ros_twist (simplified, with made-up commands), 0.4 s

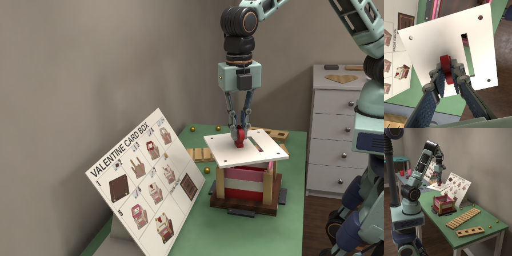R 379 398 1089, 0 1 -100, -81 -58 -1, 13. Base. Camera 125 1183 1464, 41 -82 -40, -90 -42 -6

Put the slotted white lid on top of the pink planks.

twist: {linear: {x: 0.032, y: -0.172, z: 0.002}, angular: {x: 0.01, y: 0.00, z: -0.71}}
gripper: {position: 0.001}
cmd_vel: {linear: {x: 0.000, y: 0.000}, angular: {z: 0.000}}
